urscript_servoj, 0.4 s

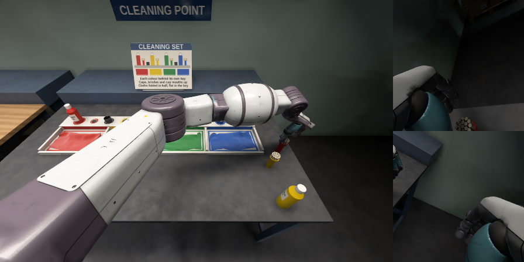R joints 135 118 -100 110 81 -64 4, 424 -746 259, 0 0 -100, 98 -20 0, 56, tips 22 20 153, 30 96 155, 6 96 154. L joints 100 -10 -89 69 64 -53 21, 661 -451 126, 0 0 -100, -45 89 0, 61, tips 21 -17 153, 30 -99 155, 6 -99 155. Torso joints 474. Base. Head 0 46. Camera 200 0 636, 70 0 -72, 0 -100 0
servoj([2.3488, 2.0676, -1.7536, 1.9236, 1.4173, -1.1157, 0.0672]) # right
rq_move(136) # right
set_thumb([0.022, 0.020, 0.153]) # right
set_index([0.030, 0.096, 0.155]) # right
set_middle([0.006, 0.096, 0.154]) # right
servoj([1.7518, -0.1818, -1.5618, 1.2035, 1.1238, -0.9203, 0.3635]) # left
rq_move(124) # left
set_thumb([0.021, -0.017, 0.153]) # left
set_index([0.030, -0.099, 0.155]) # left
set_middle([0.006, -0.099, 0.155]) # left
set_torso([0.474])
set_base([0.000, 0.000, 0.0000])
set_head([-0.0008, 0.7986])

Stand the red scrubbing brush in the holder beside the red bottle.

set_index([0.030, 0.095, 0.155]) # right
servoj([1.7387, -0.1839, -1.5684, 1.1956, 1.1143, -0.9079, 0.3621]) # left
rq_move(125) # left
set_head([0.0009, 0.7986])
